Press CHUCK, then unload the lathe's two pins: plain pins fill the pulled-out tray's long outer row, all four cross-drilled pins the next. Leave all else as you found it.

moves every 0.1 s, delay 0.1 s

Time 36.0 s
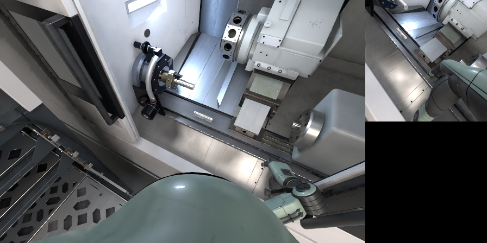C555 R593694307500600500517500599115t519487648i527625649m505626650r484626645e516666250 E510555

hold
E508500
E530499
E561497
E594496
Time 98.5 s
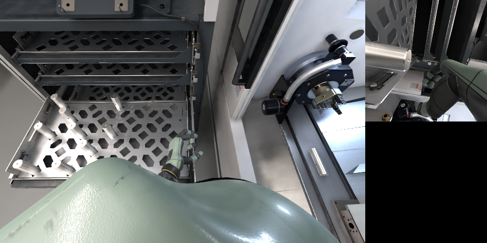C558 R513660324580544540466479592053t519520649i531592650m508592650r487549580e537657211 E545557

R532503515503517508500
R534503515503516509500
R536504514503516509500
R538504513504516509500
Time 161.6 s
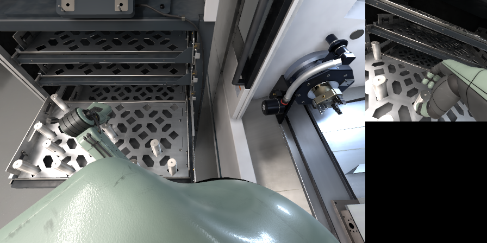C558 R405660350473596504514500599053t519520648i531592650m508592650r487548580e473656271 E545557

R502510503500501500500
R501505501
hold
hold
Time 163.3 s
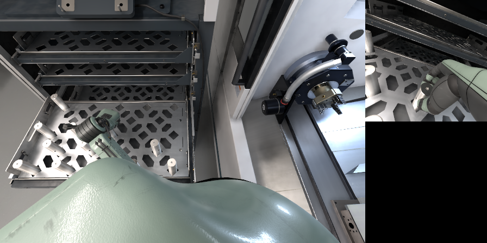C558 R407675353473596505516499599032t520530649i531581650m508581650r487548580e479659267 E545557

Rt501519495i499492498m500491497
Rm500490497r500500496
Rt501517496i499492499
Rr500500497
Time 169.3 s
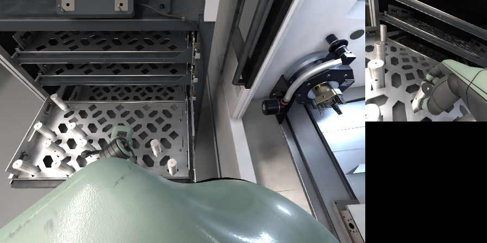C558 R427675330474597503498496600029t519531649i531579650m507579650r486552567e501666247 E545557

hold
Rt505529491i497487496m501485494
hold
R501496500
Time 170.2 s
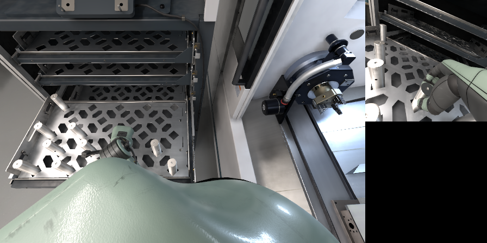C558 R427675330475597503498497600029t520531649i530579650m508579650r486552567e500666248 E545557

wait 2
R501496499
R500500500t502522494i498490498m500489496
R500500500t501508498i499497499m500496498
Rt500499500i500501500m500501500
hold
Ri500501500m500501500
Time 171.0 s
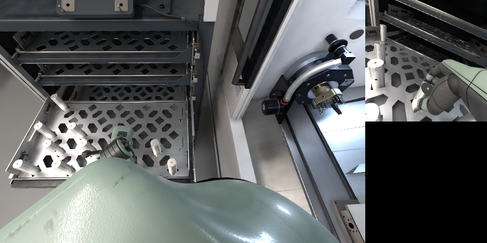C558 R427675330474597503498496600032t520530649i530580650m508580650r486552567e500666248 E545557

Rt501500500i500501500
Rt500498500i500503500m500503500
Rt500495500i500506500m500507500r500499504
Rr500499506
Rt499498500i500502500m500503500r500499506
R500498500r500499507
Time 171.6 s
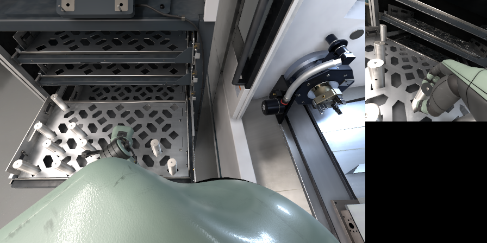C558 R427675330474597503498496600043t520525649i531587650m508587650r486551570e500666248 E545557

R500492499t500498500i500503500m500503500r500499506
R499483499t500496500i500506500m500505500r500498505
R499474501
R497468504r500499502
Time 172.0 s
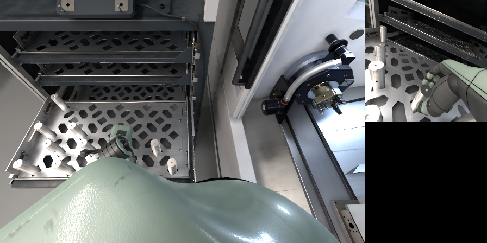C558 R427671330474597503498496600048t520523649i531589650m508590650r486549578e499666249 E545557

R493465511
R489465517
R488468519
R489473517
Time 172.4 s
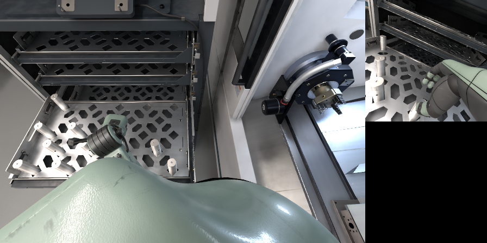C558 R424657334474597503498496600053t519521649i531592650m508592650r486548580e488663259 E545557

R492479513
R495484509
R498492504
R499498501
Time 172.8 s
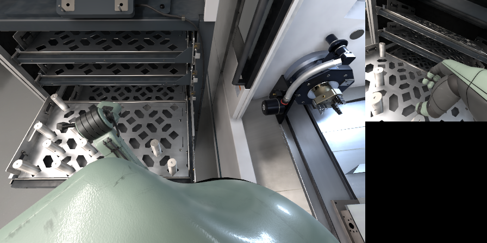C558 R420647340475597503498497600053t519521649i531593650m508592650r486548580e480659269 E545557

hold
hold
hold
hold
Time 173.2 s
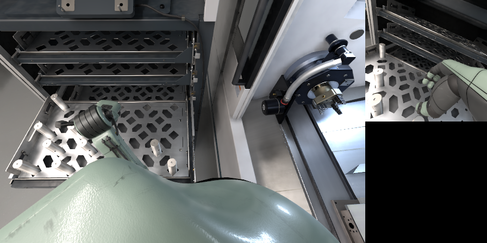C558 R420647340475597503498496600053t519521649i531593650m508592650r486548580e479659269 E545557

hold
hold
hold
hold
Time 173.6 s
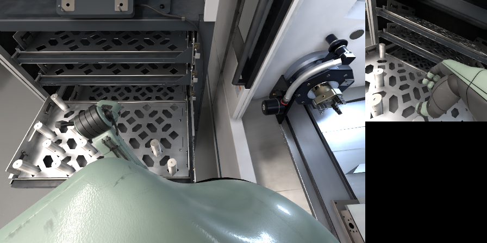C558 R420647340474597503498496600053t519521649i531593650m508592650r486548580e479659269 E545557

done
